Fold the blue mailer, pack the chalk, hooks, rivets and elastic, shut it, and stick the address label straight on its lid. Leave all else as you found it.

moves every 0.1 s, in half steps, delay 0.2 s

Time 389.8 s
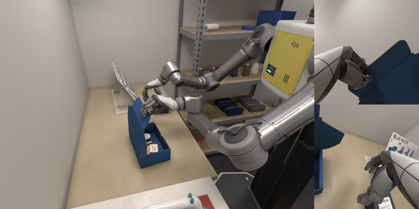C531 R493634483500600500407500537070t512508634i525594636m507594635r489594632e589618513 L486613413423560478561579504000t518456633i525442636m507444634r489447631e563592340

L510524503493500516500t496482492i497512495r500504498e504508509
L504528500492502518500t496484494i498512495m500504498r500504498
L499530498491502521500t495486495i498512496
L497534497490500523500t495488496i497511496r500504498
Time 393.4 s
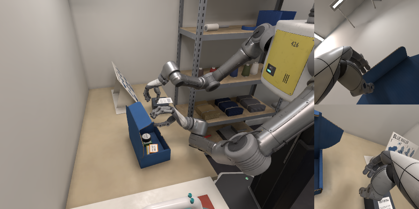C531 R493634483500600500407500537037t514524634i525577635m507577635r489578632e589618513 L498621413405521477523597495036t514476634i525424635m507423635r488422631e571605345

L512492465528510480500
L512492465527512480500
L512492465527512480500
L512494465528512480500e518480443
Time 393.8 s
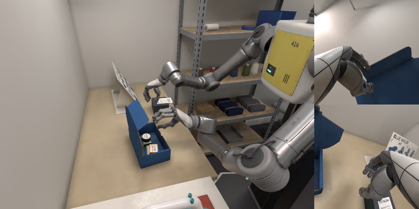C531 R493634483500600500407500537037t514524634i525577635m507577635r489578632e589618513 L501620406409540492539591512037t514476634i525423635m507423635r488422631e576605332

L510496466528512480500
L507494465528512478500
L507494465526512479500
L509496464527512480500
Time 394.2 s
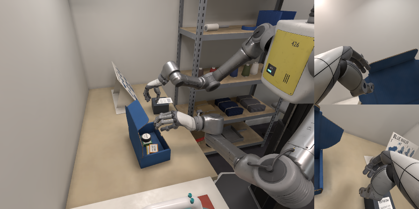C531 R493634483500600500407500537037t514524634i525577635m507577635r489578632e589618513 L503620399417554511555579526037t514476634i525423635m507423635r488422631e581601319

L509496464528512480500e522464443
R495494498494496500500 L507494465528512478500
R479490496484488502500 L505496465528512478500
R467486494477484503500 L505498465526512479500
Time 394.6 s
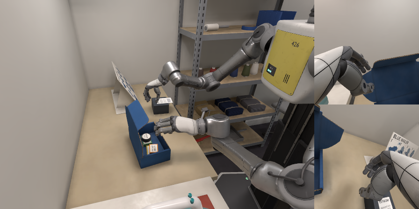C531 R493634483500600499407500537037t514524634i525577635m507577635r489578632e589618513 L505620392429563531570562536037t514476634i525423635m507423635r488422631e586594306

R465486493475482502500 L507496465526512479500
R467486492475480502500 L505496464528512480500
R467484492474480504500 L502498462528512480500e528456458
R465484493474482504500 L499498461528512478500e531464464
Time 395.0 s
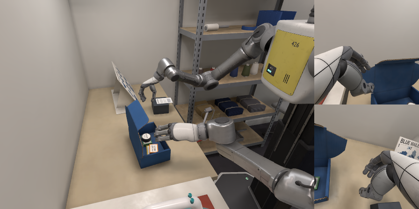C531 R485632480500599483403504524037t514524634i525577635m507577635r489578632e586616514 L507620385444565550582541539037t514476634i525423635m507423635r488422631e593586294

R465486495473482502500 L495500461526512479500e541488473
R465486495473482502500 L483502459524512479500e538504482
R465486493473482502500 L465504458523510482500e519504492
R463486494474482504500 L441506457517506489500e496508506
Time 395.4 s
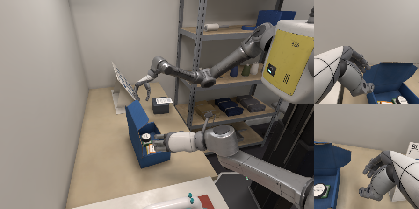C531 R477629477503593464401506509037t514524634i525577635m507577635r489578632e582612515 L506620378460561568591518537037t514476634i525423635m507423635r488422631e601579286

R463486494474484504500 L417508461507502495500e470512521
R472488494479488502500 L427506474502500499500e463506521
R488494498490494502500 L465500488e477502514
hold
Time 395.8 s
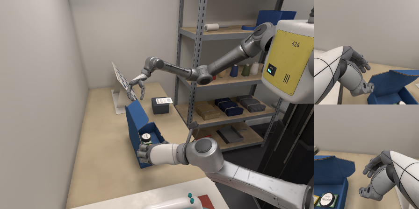C531 R469626475507585447400505495037t514524634i525577635m507577635r489578632e576607515 L492622369468556576594507534037t514476634i525423635m507423635r488422631e601581286

hold
hold
hold
hold
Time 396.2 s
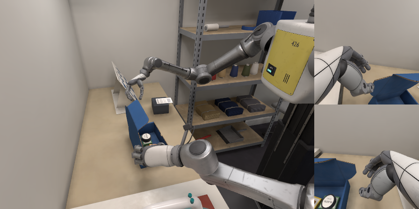C531 R469626475507584446400504493037t514524634i525577635m507577635r489578632e575605515 L490621368468556576594507535037t514476634i525423635m507423635r488422631e599581287

R500500504 L500502504
R500498504 L500500504
R502498504 L502498504
hold
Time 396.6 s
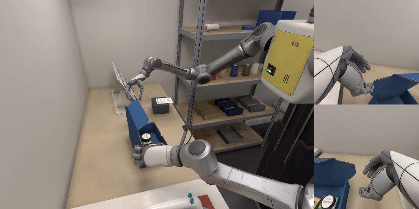C531 R468626475507584446400504493037t514524634i525577635m507577635r489578632e575605515 L489622368468556576594507535037t514476634i525423635m507423635r488422631e599581288

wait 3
Re494500500 Le494500500
R503496501
Re491506499 L503496501e493502499
Re489510500 Le490502497
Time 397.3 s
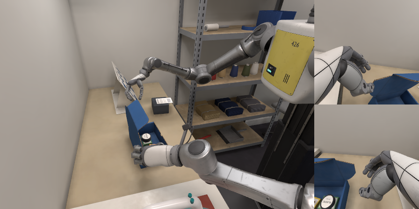C531 R468626475507584446400504493037t514524634i525577635m507577635r489578632e575605515 L489622369467556576594507535037t514476634i525423635m507423635r488422631e599581288

Re489514500 Le490502496
Re489514500 Le490502496
Re487516501 Le490504496
Re486518502 Le489504494
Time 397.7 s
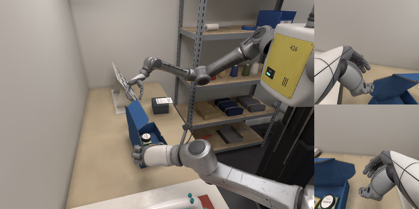C531 R468626475507584446400504493037t514524634i525577635m507577635r489578632e574608516 L489622369467556576593507535037t514476634i525423635m507423635r488422631e598581287

Re486520502 L503496501e489504494
Re486520502 Le489504494
Re486520502 Le489504494
Re483520501 Le490506496
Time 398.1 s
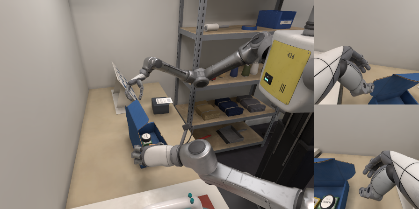C531 R468626475507584446400504493037t514524634i525577635m507577635r489578632e572613517 L489622369467556576593507535037t514476634i525423635m507423635r488422631e597582285

Re483520501 Le490506496
Re484520502 Le490506496
Re483520501 Le490506497
Re485520500 Le492506497
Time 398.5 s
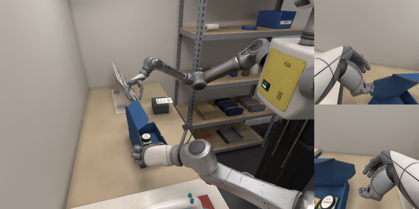C531 R468626475507584446400504493037t514524634i525577635m507577635r489578632e570618518 L489622369467556576593507535037t514476634i525423635m507423635r488422631e596583283

Re485518500 Le493506499
Re485516500 Le493506499
Re485516500 Le493506499
Re485518500 Le494508500
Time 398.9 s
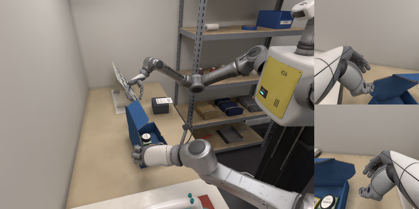C531 R468626475507584446400504493037t514524634i525577635m507577635r489578632e567624518 L489622369467556576593507535037t514476634i525423635m507423635r488422631e595585282

Re484518498 L501498502e494508500
Re484516498 Le494508500
Re485516500 Le496508500
Re487512499 Le496506502
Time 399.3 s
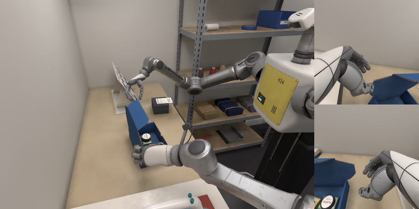C531 R468626475507584446400504493037t514524634i525577635m507577635r489578632e565628519 L489622369467556576593507535037t514476634i525423635m507423635r488422631e595586281

Re490508497 L503498501e496504502
R503500501e492506497 Le496504502
Re494506496
L503500501
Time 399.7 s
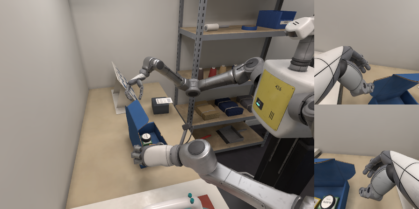C531 R468626475507584446400504493037t514524634i525577635m507577635r489578632e563631519 L489622369467556576593507535037t514476634i525423635m507423635r488422631e595587280

hold
hold
L503498501
hold
hold
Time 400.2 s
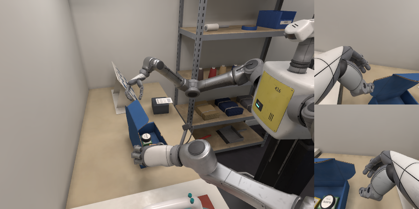C531 R468626475507584446400504493037t514524634i525577635m507577635r489578632e562632519 L489622369467556576594507535037t514476634i525423635m507423635r488422631e595587280

hold
R505498507 L502498506 B500500501
R508498514500502500500 L501498513500502500500 B500501504
R510498524 L498498522500504500500 B501501507
R513498531500504500500 L496500528500504500500 B502501510
R514498540500506500500 L494500537500504500500 B502502513
R517500547500506500500 L494498544500506500500 B502503515
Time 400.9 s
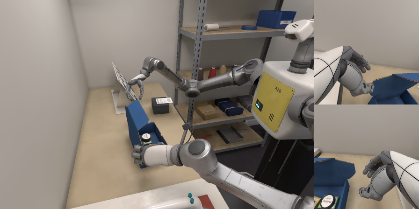C531 R468626475507584446400504493037t514524634i525577635m507577635r489578632e562633519 L489622369468556576594507534037t514476634i525423635m507423635r488422631e595588280

R522498554500506500500 L496498547500508500500 B502503517
R524498559500508500500 L493498551498508501500 B503503520
R525500561499508498500 L493498557498508501500 B503503521
R524500564499508498500 L492498559500508500500 B503503521
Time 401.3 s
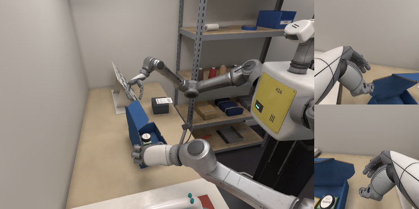C531 R468626476507584446400504493037t514524634i525577635m507577635r489578632e561635520 L489622369468556576594507534037t514476634i525423635m507423635r488422631e594589280

R525498566500508500500 L492498559500508500500e456508529 B503503522
R527498565500508500500 L491498558501508502500e458504528 B503503522
R526498563500508500500 L493498557501508502500 B503503522
R523496562500508500500 L492498555500508500500 B503504521
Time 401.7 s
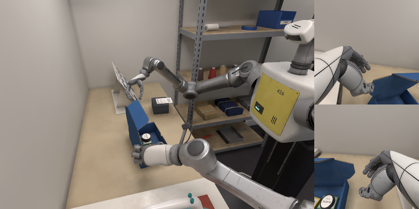C531 R468626476507583445400504493037t514524634i525577635m507577635r489578632e559637520 L489622369468557576594507534037t514476634i525423635m507423635r488422631e594591279

R523498556500506500500 L493498551500508500500 B503503519
R520498548500506500500 L494498544500506500500 B502503517
R516498543500506500500 L494498539500506500500 B502502515
R517498536500504500500 L498498531 B502502512
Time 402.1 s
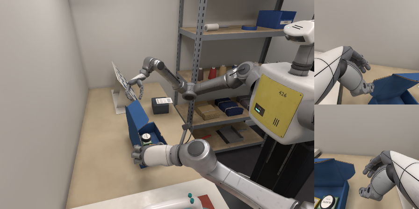C531 R468626475507583445400504493037t514524634i525577635m507577635r489578632e558638520 L489622369468557576594507534037t514476634i525423635m507423635r488422631e593592279

R511498528499504498500 L499498524500502500500 B501501509
R509500516 L501498517500502500500 B501501506
R506498508 L501498508 B501501504
hold
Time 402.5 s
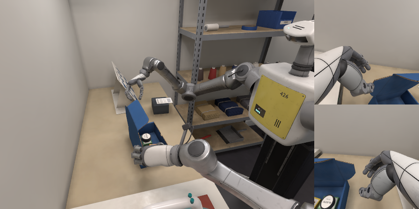C531 R468626475507583445400504493037t514524634i525577635m507577635r489578632e557639519 L489622369467557576593507535037t514476634i525423635m507423635r488422631e594593279

L501498497
hold
hold
hold
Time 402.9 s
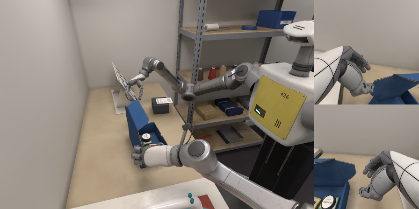C531 R468626475508583445400505493037t514524634i525577635m507577635r489578632e557639519 L489622368467557576593507535037t514476634i525423635m507423635r488422631e594593278

R501498497498498501500 L504498500
R491496493488492503500 L510502509498502505500
R479494487480486504500 L514506518495502509500
R475494482474482506500 L511504515
R473494483474482506500
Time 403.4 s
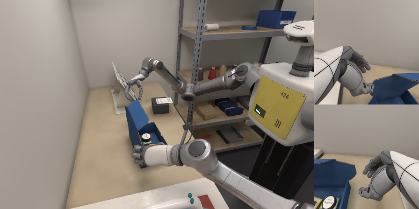C531 R467626474509581442401503490037t514524634i525577635m507577635r489578632e556639518 L490622369467557575593509535037t514476634i525423635m507423635r488422631e594594278

R473492483474482506500 L503500501501500502500
R475492482474482506500
R475494482474482506500 L504498498
R476494484476484505500
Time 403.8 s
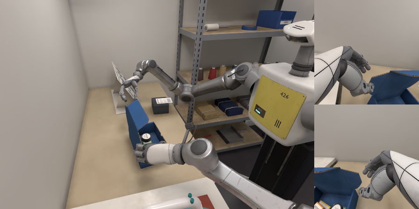C531 R461625471514571431403497477037t514524634i525577635m507577635r489578632e552638513 L491623371465557574593512534037t514476634i525423635m507423635r488422631e594597279

R487496488484492502500
hold
hold
hold
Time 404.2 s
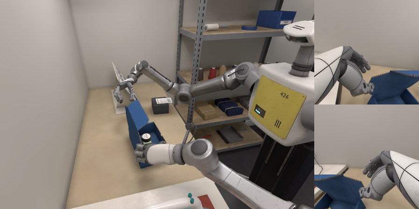C531 R456623467522558421407489466037t514524634i525577635m507577635r489578632e547635508 L491623371465557574593512534037t514476634i525423635m507423635r488422631e594597279

hold
hold
R504496498 L503498497
R506494498 L505496496
hold
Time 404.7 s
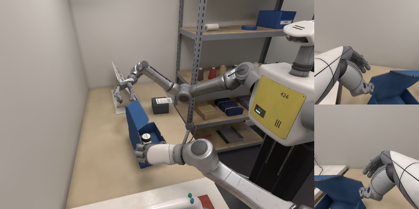C531 R456623466522557420407488466037t514524634i525577635m507577635r489578632e548636508 L491623371465557575593512534037t514476634i525423635m507423635r488422631e594597279

hold
hold
R507516475 L492516523
R515532453500498500500 L481534544
R517540446 L476540553
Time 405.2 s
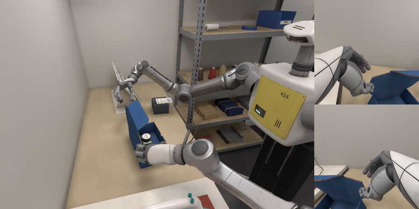C531 R456623466521557420407488466037t514524634i525577635m507577635r489578632e548636508 L491623371465557574593512534037t514476634i525423635m507423635r488422631e594597279

R515536453 L479534550502500499500e461534542
R511520469 L491520530
hold
hold
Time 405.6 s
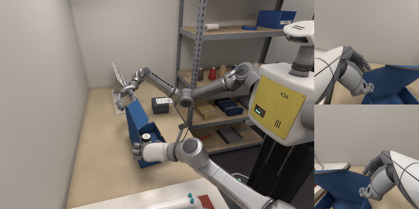C531 R459631456522557421407488466037t514524634i525577635m507577635r489578632e551643504 L486631381466557575593511534037t514476634i525423635m507423635r488422631e586605287

L504498498
Ri500498500m500498500r500497500 Li500501500m500502500r500502500
Rt501504500i500495500m500495500r500494500 Lt501496500i500505500m500505500r500505500
Rm500495500r500494500 Lm500505500
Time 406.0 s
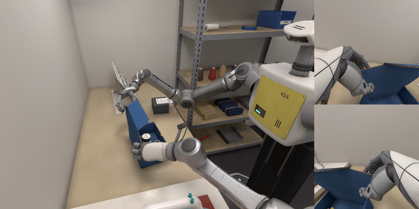C531 R459632455522557421407488466037t514524634i525577635m507577635r489578632e551644503 L486632382466557575593511534037t514476634i525423635m507423635r488422631e586606287

Ri500495500m500495500r500494500 Li500505500m500505500r500505500
R504498498t500503501i500495500m500495500r500494500 Lt500497501i500505500m500505500r500505500
Ri500495500m500495500r500494500 Li500505500m500505500r500505500
Rt501504500i500495500m500495500r500494500 Lt501496500i500505500m500505500r500505500
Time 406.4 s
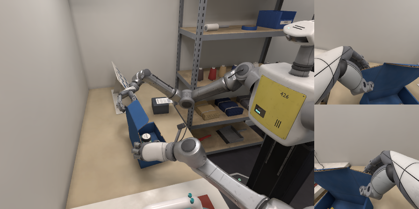C531 R459632455522557421407488466027t515528634i525571635m507571635r489570632e551644503 L486632383466557575593511534027t515472634i525429635m507429635r488428631e586606287

Rt501506500i500495500m500495500r500494500 Lt501494500i500505500m500506500r500505500
Ri500495500m500495500r500494500 Li500505500m500506500r500505500
Rt501505500i500494500m500494500r500494499 Lt501495500i500505500m500506500r500505500
Rt501505500i500494500m500494500r500494499 Lt501495500i500506500m500506500r500505500
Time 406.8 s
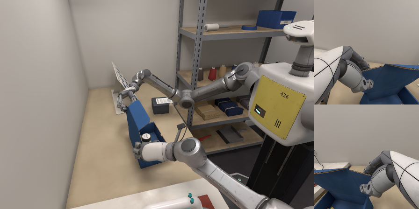C531 R459632455522557421407488466015t516534634i525565636m507564636r489562632e551644503 L486632382466557575593511534014t516467634i525435636m507436636r488435631e586606287

Rt501505500i500494500m500494500r500499500 Lt501495500i500506500m500506500r500505500
Rt501505500i500494500m500495500r500501500 Lt501495500i499506500r500505500
Rt501505500m500499499 Lt501495500m500502499r500504500
Rt500502499i499497499m500498499r500499500 Lt500497499i499503499m500502499r500504500
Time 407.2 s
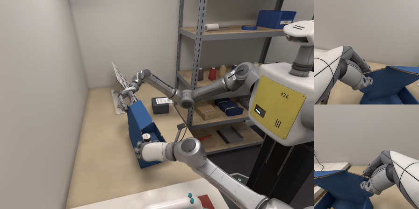C531 R459632455522557421407488466002t517540635i525558636m507557636r489558632e551644503 L486632382466557575593511534002t517461635i525442636m507443636r488442631e586606287

Rt501508497i498494497m499496498 Lt501490496i499506497m499504498r500505500
Rt501514495i498491496m499494498r500498499 Lt502484494i498509496m499506497r500503499
Rt502518494i498490496r500497499 Lt502482493i498509496r501504498
Rt502517494 Lt502482494
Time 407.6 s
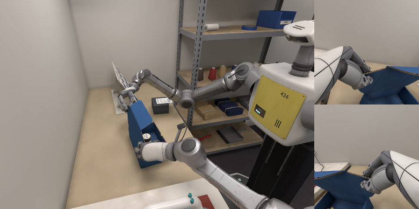C531 R459632455522557421407488466000t517541634i525556636m506556635r489558631e551644503 L486632383466557575593511534000t517460634i525444635m506444635r488446632e586606287

Rt501517494i497490496m500494497 Lt501483494m500505498r500503499
Rt501516494i497489496 Lt501483494
Rt501516494 Lt501483494
Rt501516494 Lt501483494
Rt501516494 Lt501483494r500504498
Rt501516494 Lt501483494
Rt501516494 Lt501483494
Rt501516494 Lt501483494
Rt501516494 Lt501483494
R504498500501502502500t501516494 L504498500500498500500t501483494
R509498501500514500500t501516494r500498499 L507500501500486500500t501483494
